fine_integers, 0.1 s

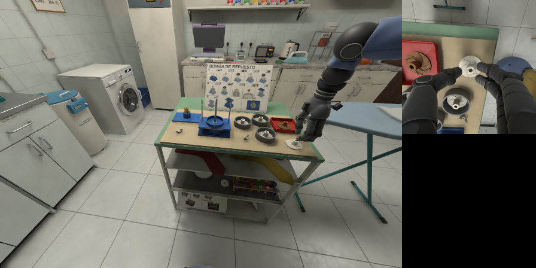R 663 -400 76, 0 0 -100, -100 3 0, 30, tips 0 -27 176, 15 25 178, -15 25 178. Base. Camera 140 3 465, 77 9 -63, 11 -99 -1
66304,-40038,7568,21819,-22548,8,2967,0,-2681,17617,1517,2541,17813,-1517,2531,17781,0,0,0

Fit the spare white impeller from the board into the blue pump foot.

66205,-39352,6516,21820,-22546,-2,2956,0,-2693,17615,1517,2530,17818,-1517,2455,17769,1,-2,3
